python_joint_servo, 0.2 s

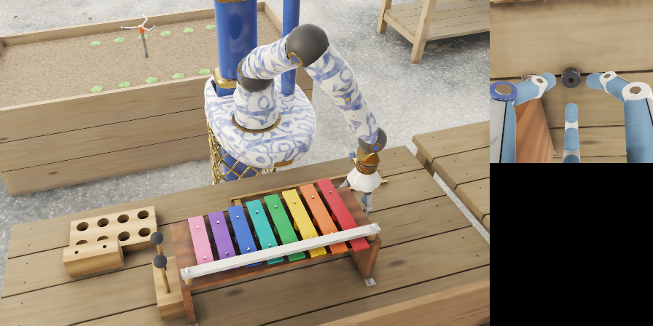R joints -6 47 34 118 -52 31 22, 389 223 52, 0 0 -100, 56 83 0, 43, tips 0 -30 147, 25 15 146, -26 15 147. Torso joints 540. Base. Camera 1171 -316 1040, -72 18 -67, 26 96 -3
arm.servo_j([-0.102, 0.816, 0.590, 2.063, -0.903, 0.542, 0.379])
arm.gripper.move(0.043)
arm.move_thumb(0.000, -0.030, 0.147)
arm.move_index(0.025, 0.015, 0.146)
arm.move_middle(-0.026, 0.015, 0.147)
torso.move(0.540)
base.move(0.000, 0.000, 0.000)

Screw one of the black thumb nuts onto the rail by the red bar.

arm.servo_j([-0.117, 0.838, 0.568, 2.051, -0.920, 0.526, 0.388])
arm.move_middle(-0.025, 0.015, 0.146)
